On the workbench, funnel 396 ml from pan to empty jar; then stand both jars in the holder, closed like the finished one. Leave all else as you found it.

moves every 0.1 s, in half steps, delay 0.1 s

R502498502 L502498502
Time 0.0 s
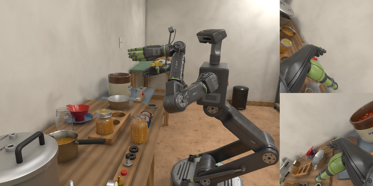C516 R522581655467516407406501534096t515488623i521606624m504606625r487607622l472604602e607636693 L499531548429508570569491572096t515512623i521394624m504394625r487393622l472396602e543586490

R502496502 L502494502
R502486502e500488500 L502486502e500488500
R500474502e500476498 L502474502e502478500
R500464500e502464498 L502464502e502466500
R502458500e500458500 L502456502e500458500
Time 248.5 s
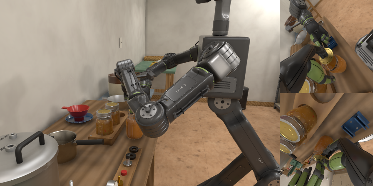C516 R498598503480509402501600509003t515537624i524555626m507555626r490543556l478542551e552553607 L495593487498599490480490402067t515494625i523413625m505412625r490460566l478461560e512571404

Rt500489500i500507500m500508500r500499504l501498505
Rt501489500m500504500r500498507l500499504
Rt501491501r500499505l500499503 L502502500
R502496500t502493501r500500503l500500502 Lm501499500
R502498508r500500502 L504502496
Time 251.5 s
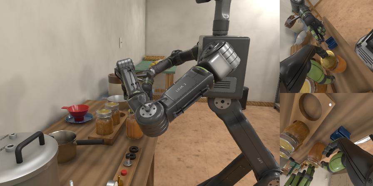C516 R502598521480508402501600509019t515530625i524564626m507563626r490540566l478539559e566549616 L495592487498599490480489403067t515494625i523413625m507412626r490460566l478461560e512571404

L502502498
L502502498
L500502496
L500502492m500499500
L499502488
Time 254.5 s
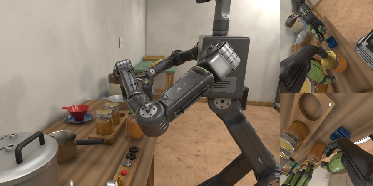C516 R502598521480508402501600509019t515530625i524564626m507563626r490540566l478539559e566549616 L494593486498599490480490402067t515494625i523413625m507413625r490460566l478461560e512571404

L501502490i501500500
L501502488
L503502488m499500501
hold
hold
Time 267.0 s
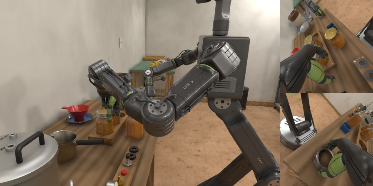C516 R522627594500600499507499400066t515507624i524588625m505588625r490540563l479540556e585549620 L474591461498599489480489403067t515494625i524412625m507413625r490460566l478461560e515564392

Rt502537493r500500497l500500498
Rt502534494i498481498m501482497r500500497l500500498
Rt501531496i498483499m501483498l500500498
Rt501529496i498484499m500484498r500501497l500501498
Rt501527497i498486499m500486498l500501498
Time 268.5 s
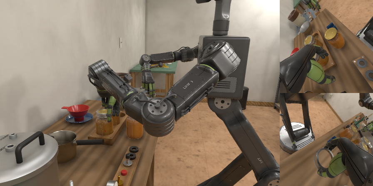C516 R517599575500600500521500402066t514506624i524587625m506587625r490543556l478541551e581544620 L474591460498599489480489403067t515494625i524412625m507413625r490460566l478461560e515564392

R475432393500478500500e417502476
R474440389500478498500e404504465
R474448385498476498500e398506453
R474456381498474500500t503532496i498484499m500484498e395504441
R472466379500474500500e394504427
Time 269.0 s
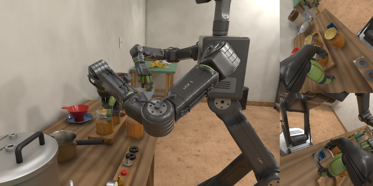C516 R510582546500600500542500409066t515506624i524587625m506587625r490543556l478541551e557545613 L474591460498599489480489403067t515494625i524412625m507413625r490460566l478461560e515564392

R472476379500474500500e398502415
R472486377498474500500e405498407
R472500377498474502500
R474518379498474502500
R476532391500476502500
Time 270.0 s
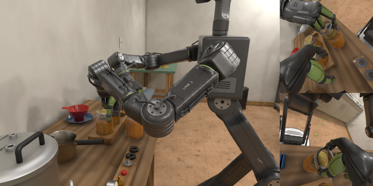C516 R496589491501600500575500434066t515506624i524587625m506587625r490543556l478541551e519549565 L474591460498599490480489403067t515494625i524412625m507413625r490460566l478461560e515564392

hold
hold
R504498502
hold
hold
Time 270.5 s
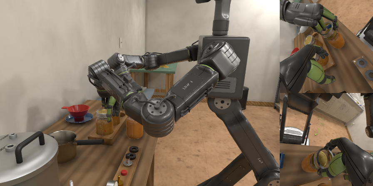C516 R496589490500600500575500434066t515506624i524587625m506587625r490543556l478541551e519549564 L474591460498599490480489403067t515494625i524412625m507413625r490460566l478461560e515564392

R502498502
hold
R502498504
hold
hold
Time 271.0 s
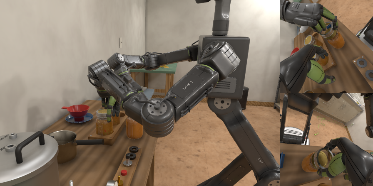C516 R496589491500600500575500434066t515506624i524587625m506587625r490543556l478541551e519549564 L474591460498599490480489403067t515494625i524412625m507413625r490460566l478461560e515564392

hold
L504494504506492496500t500513499i500487500m500486500
L508492504511482489500t501518498i500485500m500481500
Ri497483499m501484497 L512492505517472483500
L516490505521466479500i500494499
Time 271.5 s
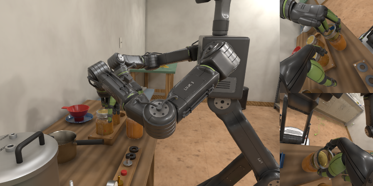C516 R496589491500600500575500434066t515506624i524587625m506587625r490543556l478541551e519549564 L475591461504600495489496401095t515508624i524399625m507397626r490460566l478461560e517565391

L518494507525460477500
Rt502533495 L520498507529456473500
L520502507531454472500
L520506507529454473500
L522512507529454473500
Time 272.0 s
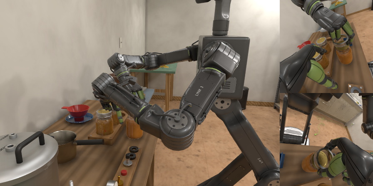C516 R496589491500600500575500434066t515506624i524587625m507587625r490543556l478541551e519549564 L480590464524593526530519406096t516512623i524395624m507394625r490460566l478461560e528569383

L524514507531454472500
L524518507531454472500
L524520509529454471500
L526522509529454471500
L526524509529454473500
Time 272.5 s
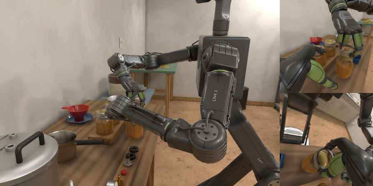C516 R496589491500600500575500434066t515506624i524587625m507587625r490543556l478541551e519549564 L487594467528573562572526436096t516512623i524395624m507394625r490460566l478461560e546573375

L526526509529454473500
L528530509529456473500
L528534509529456473500
L527538511529454475500
L527538511525460477500
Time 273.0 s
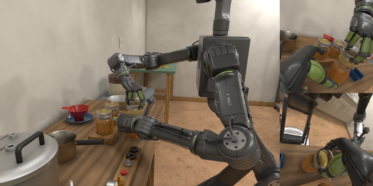C516 R496589491500600500575500434066t515506624i524587625m507587625r490543556l478541551e519549564 L493602470512547588597515479096t516512623i524395624m507394625r490460566l478461560e565576372

L525532511523466479500
L518524509517474483500
L514518507511482489500
L508510506506490494500
L502502502
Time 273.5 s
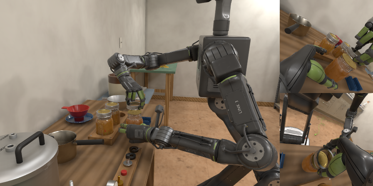C516 R496589491500600500575500434066t515506624i524587625m507587625r490543556l478541551e519549564 L497609472494531595600501506096t516512623i524395624m507394625r490460566l478461560e582585380

L500498500
hold
hold
hold
L504498504
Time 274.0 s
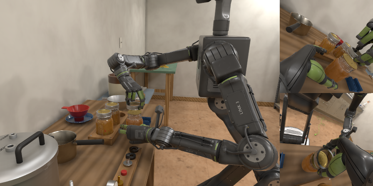C516 R496589491500600500575500434066t515506624i524587625m507587625r490543556l478541551e519549564 L497609472494531595600500507096t516512623i524395624m507394625r490460566l478461560e584586382

L504498506
L502496504
hold
hold
L502498502
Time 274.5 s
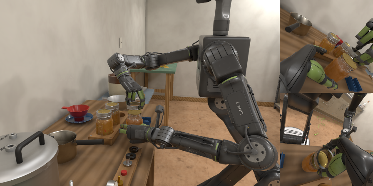C516 R496589491500600500575500434066t515506624i524587625m507587625r490543556l478541551e519549564 L497609472494531595600500507096t516512623i524395624m507394625r490460566l478461560e584587383

hold
hold
hold
hold
hold
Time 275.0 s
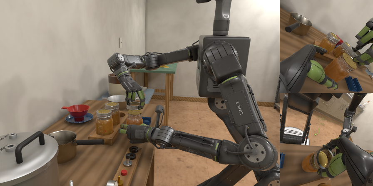C516 R496589491500600500575500434066t515506624i524587625m507587625r490543556l478541551e519549564 L497609472494531595600500507096t516512623i524395624m507394625r490460566l478461560e584587383

hold
hold
hold
hold
hold
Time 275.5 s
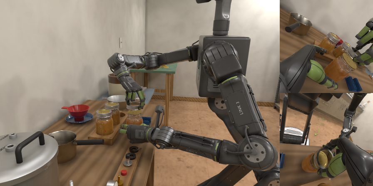C516 R496589491500600500575500434066t515506624i524587625m507587625r490543556l478541551e519549564 L497609472494531595600500507096t516512623i524395624m507394625r490460566l478461560e584587383

hold
hold
hold
hold
hold
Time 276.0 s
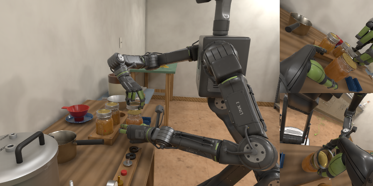C516 R496589491500600500575500434066t515506624i524587625m507587625r490543556l478541551e519549564 L497609472494531595600500507096t516512623i524395624m507394625r490460566l478461560e584587383

hold
hold
L503502520
L502506538
L500508548
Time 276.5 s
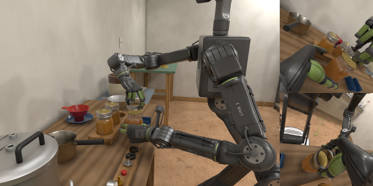C516 R496589491500600500575500434066t515506624i524587625m507587625r490543556l478541551e519549564 L497609475494531595600500507096t516512623i524395624m507394625r490460566l478461560e585589385

L500510548
L500510544
L500510540
L500510536
L500508532
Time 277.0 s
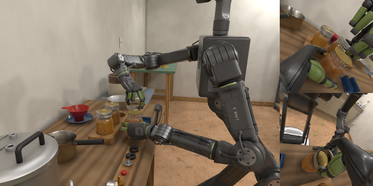C516 R496589491500600500575500434066t515506624i524587625m507587625r490543556l478541551e519549564 L496613486494531595600500507096t516512623i524395624m507394625r490460566l478461560e587598399

L501504520
L502500508
hold
hold
hold
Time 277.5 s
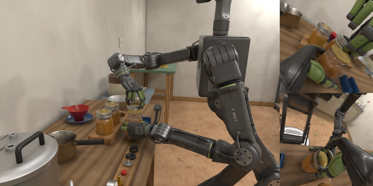C516 R496589491500600500575500434066t515506624i524587625m507587625r490543556l478541551e519549564 L496614490493531595600500507096t516512623i524395624m507394625r490460566l478461560e587600404

hold
hold
hold
Rt501533496i498484499 Lt500498501i500501501m500501500
Lt499483501i500512501m500512500
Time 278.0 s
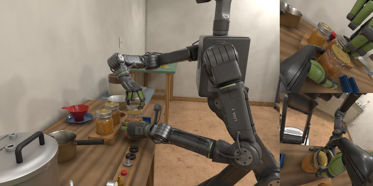C516 R496589491500600500575500434066t515506624i524587625m507587625r490543556l478541551e519549564 L496614490493531595600500507096t515512623i524395624m507394625r490460566l478461560e587600404

Li500513501
Lt500488500i500512500m500511500
Rt502535494i498482498m500482496 Lt500496500i500504500
Rt503538493i498481498 Lt500501500i500498500m500505500
Rt503539493m500481496 Lt500487500i499504501m500503500r500500499l501500499
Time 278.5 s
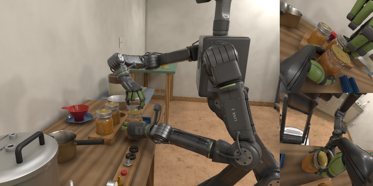C516 R496589491500600500575500434066t514506624i524587625m507587625r490543556l478541551e519549564 L496614490493531595600500507075t515497624i524407625m507407625r490460566l478461560e587600404

Rt503538493 Lt501473498i499512500m499509499r500500497l501500497
Lt503461494i499519500m499516498
Rt503537494i498482499m500482496 Lt503460493i499520500m499518498r500500497l501500497
Rt502536494 Lt503461493r500500497
Rt502535495i498483499 Lt502464494i499518500m500517498r500500497l500500498
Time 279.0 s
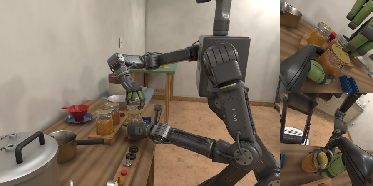C516 R496589491500600500575500434066t515506625i524587625m507587625r490543556l478541551e519549564 L496614490493531595600500507072t515494624i524408625m506407625r490460562l479461556e587600404

Lt502467495i499517500m500516498r500500497l500500498
Lt502471497i499514501m500513499r500500497l500500498
R502500504494500500500 Lt501475497i499512500m500511499l500499498
R503504510482500499500t503536494i498482498 Lt501477498r500499498l500499498
R503506514474500497500 Li499512500m500510499
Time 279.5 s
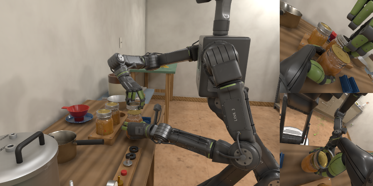C516 R496590491500600496575497434066t514506625i524587625m507587625r490543556l478541551e519549564 L496614490494531595600500507072t515494624i524407625m507407625r490460558l479460553e587600404

R503506514472500497500 Lt501478498r500499499l500499499
R505508512476500499500 Li499511501r499499499l500499499
R504512510482500499500 Lt501479499
R502512504490500499500t503535495i498483499m500483497 Lr500499499l500499499
R502510502496500500500
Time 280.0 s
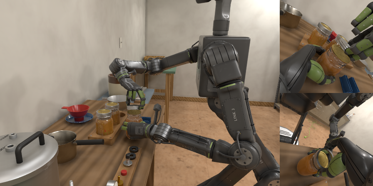C516 R496592493502597475575482436066t515506625i524587625m507587625r490543556l478541551e524558572 L496614490493531595600500507073t515494624i524407625m507407625r490458557l478459551e587600404

R504506498 Lt501475497i499513500m499512499r500498499
R504504494504500500500 Lt502470496i499515500m499514499
R504502492508500500500 Lt502468495i499517500m500516498
R502500492512500501500 Lt502469496m500515499
R502500492516500503500 Lt502471497i499516501
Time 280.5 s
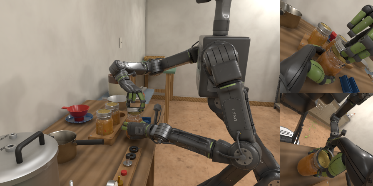C516 R496594492502598478575484436066t515506625i524587625m506587625r490543556l478541551e524558570 L496614490493531595600500507072t515494624i524407625m506407625r490457556l478458551e587600404

R502502494518500503500 Lt501474497i499514501m500513499
R504502496518500501500 Lt501476498i500513501
R504502496516500501500 Lt501477498m500512500
R502502498514500501500
R502504500512500501500
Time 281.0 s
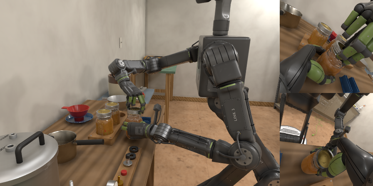C516 R496595491500600494575496434066t515506625i524587625m506587625r490543556l478541551e521555566 L496614490493531595600500507072t515494624i524407625m507407625r490457556l478458551e587600404

R502506502t502536494m500483496 Lt501475498m499513499
R502506502 Lt501474497i499515500
R502504502500500500500
R504504502 Lt502472497m500514499
hold
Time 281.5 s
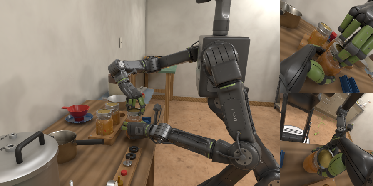C516 R496597491500600498575499434066t515506625i524587625m506587625r490543556l478541551e520554564 L496614490493531595600500507072t514494624i524407625m506407625r490457556l478458551e587600405

L502498502500502500500t502473497
Lt502474497i499514501m499513499
hold
Rt502535495m501483497 Lt502475498i499513501m499512499
R504500504500510500500t503538493i498481498m501481496e503498512
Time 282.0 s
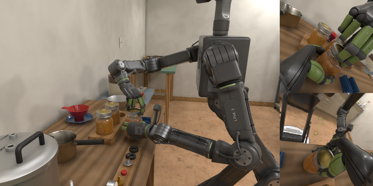C516 R496597491500600498575499434066t515506625i524587625m506587625r490543556l478541551e520554564 L496614489494531595600500506072t514494624i524407625m506407625r490457556l478458551e587600404

R504498504500528500500t503539493e507500528 Lt502474497i499514500m500513499
R504498504500548500500
R502498502500566500500
R502498502498576500500
R502498502498578502500
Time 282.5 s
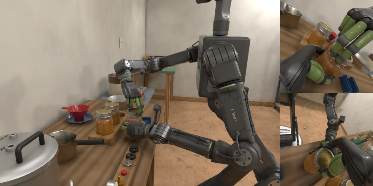C516 R496597491500600499543499410066t514506624i524586625m506587625r490543556l478541551e523555572 L496614490494531595600500506072t514494624i524407625m507407625r490457556l478458551e587600404

R504498502500578502500e527498553 Lt502476498
R504498502500578500500
R502498502498578500500 Lt502478498i499513501m499512499
R502498502498578500500t505539493i497481498 Li499512501
R504498502500578500500 Lm499511499
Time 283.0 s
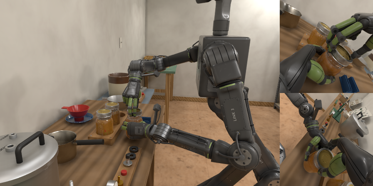C516 R496597491499600499473499404066t514506625i525586625m506587625r490543556l478541551e530556584 L496614490494531595600500506072t514494624i524407625m507407625r490457556l478458551e586600404

R504498502500578502500 Lt502477498m499512499
R502498500500578502500 Lt503476498i499513501
R502498500500578500500
R502498500500580500500
R504498500500580500500 L502498500t503474497i498514500m500513499
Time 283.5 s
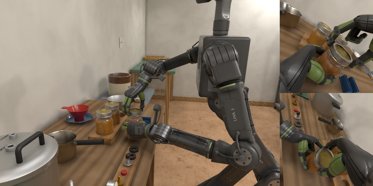C516 R496598491499600500416499446066t515507625i524587625m506587625r490543556l478541551e531562581 L496614490494531595600500506072t515494624i524407626m506407625r490457556l478458551e586600404

R504498502500568500500 Lt503473497
R504496502500550500500e488510457 Lt503472497
R504496502502530500500 Lt503473497
R504496502502512502500
Lt503475498i499513501m499512499
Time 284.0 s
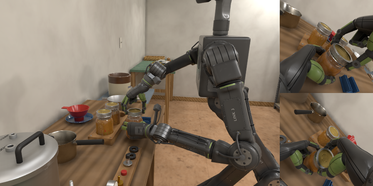C516 R496598490499600501401499489066t515507625i524587625m506587625r490543556l478541551e528567569 L496614490494531595600500506072t515494624i524408625m507407625r490457556l478458551e586600403

hold
Rt504536494
Rt502518499i498491500m500491499
Rt499500500i500501500m500501500 Lt503473497
Rt499498500i500502500m500502500
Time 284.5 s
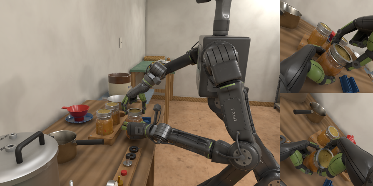C516 R496598491499600501401499489066t516506625i524587625m506587625r490543556l478541551e528567568 L496614490494531595600500506072t514495624i524408626m506407625r490457556l478458551e586600403

Rt499496500i500504500m500504500 Lt503471497i499514500m500513499
Rt500490500i499509500m500509500r500499502l500499501 Lt503472497
R502498502t500492500i499509500m500509500r500497504l501497503
Ri499504500m500504500r500498506l501498505
Ri500499500m500499500r500499505 Lt502474497
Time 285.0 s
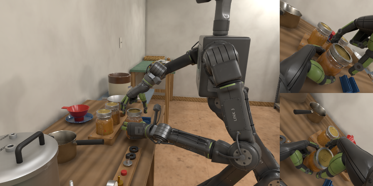C516 R497598491499600501401499489088t515496625i524599625m506599625r490541559l478539553e527567568 L496614490494531595600500506072t515494624i524407625m506407625r490457556l478458551e587600404

Rt500501500r500500504
Rl500500502 Lt502475497i499513500m500512499
R502498502500486500500r500500502 Lt502475498
R502498502500466500500r500500502l500500502 Lt502476498i499512500m499511499
R500498502500440500500 Lt502478499i499511501
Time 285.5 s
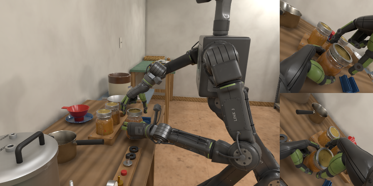C516 R497598491499600501402499482085t515497625i524597625m506597625r490540565l478539558e528567569 L496614490494531595600500506072t515494624i524407625m507407625r490457556l478458551e587600404

R500498504500416498500l501500502 Lt502479499m500509500
R502498504500402498500 Lt502480499i500510501
R502498502498400500500e507452552 Lt502477498i500511500m500510499
R500498502498404500500 Lt502471497i499514501m500513499
R498496502498410498500 Lt502470497
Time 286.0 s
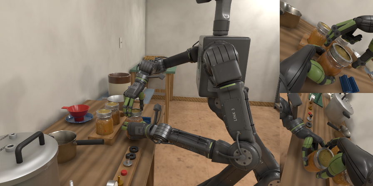C516 R497598491499600501446500416085t515497625i524597625m506597625r490540566l479539560e531558584 L496614490494531595600500506072t515495624i524408625m506408625r490457556l478458551e587600404

R500498500500414498500 Lt502471497
R500498500500414500500 Li499514500
R500498500500410500500 Lt503468496i499516500m500514499
R502498500500406500500
R504498500500402500500e464488428 L502498500i499515500
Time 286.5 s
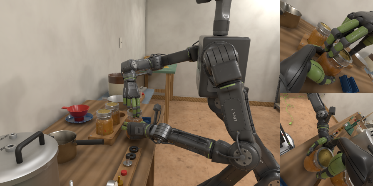C516 R496598491500600500526500403085t515497625i524597625m506597625r490540566l479539560e526553580 L496614490494531595600500506072t515495624i523408626m506408625r490457556l478458551e587600404

R502498500500414500500 Lt503469496
R502498500500436500500e475482443 Lt502470496i499514500m500513499
R502498500500464500500 Lt502472497
R502498502500486500500 Lt502473497i499513500m499512499
R502498502 Lt502474497
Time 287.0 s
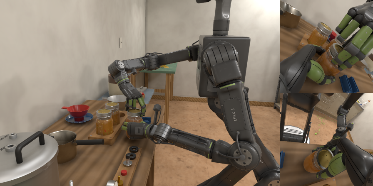C516 R496598491500600499575499434085t515497625i524597625m506597625r490540566l479539560e519549565 L496614490494531595600500506072t515494624i524408625m506407625r490457556l478458551e587600404

Lt502475498i499512501m500511499
Rt500503500i500496500m500496500 Lt502477498i500511501m500510499
Rt500511500i500488500m500488500
Rt500511500i500488500m500488500 Lt502476498i499512500m500511499
Rt500510500i500490500m500490500 Lt502475497
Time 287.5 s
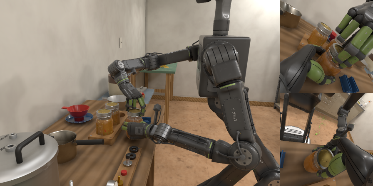C516 R496598491500600499575499434071t515504625i524589625m506589625r490540566l479539560e519549564 L496614490494531595600500506072t515495624i524407626m506407625r490457556l478458551e587600404

Rt500504500i499498500m500498500l500500499
Rt501519499i499492500m500492499r500500498l500500498
Rt502533496i499485499m500485497r500500497l500500497 Lt501477499
Rt502536495i499482499m500483497r500500497l501500497 Lt501479499i500510501m500509500
Rt503537493i498479498m500480496r500500497 Lt501481499i500509501m500508500
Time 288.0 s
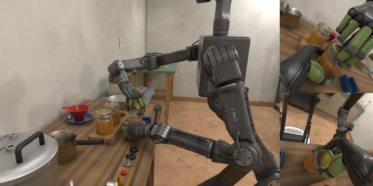C516 R496598491500600499575499434066t515507625i524588625m506588625r490540563l479539557e519550564 L496614489494531595600500506072t515495624i523408625m506408625r490457556l478458551e587600404

Rr500500497l501501498 Lt501480499
Ri498479498m500480496r500500497l500501498 Lt501477498i499511500m500510499
Rr500500497l500500498 Lt501473497i499513500m500512499
Rr500501497l500500498 Li499514500
Lt501474498i499513501
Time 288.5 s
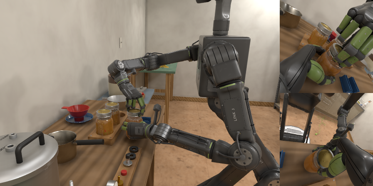C516 R496598491500600499575499434066t515507624i524588625m506588625r490540560l479540554e519549564 L496614489494531595600500506072t515495624i524407625m507407625r490457556l478458551e587600404

R502498504500502500500r500501498l500501498 Lt501476498i499512501m499511499
R502498504500514500500
R502498502500532500500
R502500504500552500500r499501499l500501499
R502500504500568502500
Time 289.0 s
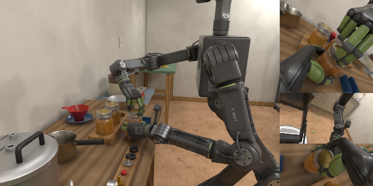C516 R496598491500600500563499423066t514507624i524587625m506588625r490541557l478541552e520550567 L496614489494531595600500506072t514494624i524407625m506407625r490457556l478458551e587600404

R502498504500576502500e525498563
R502500504500578500500
R502498504500578500500
R502498504500578500500
R502498502500578500500
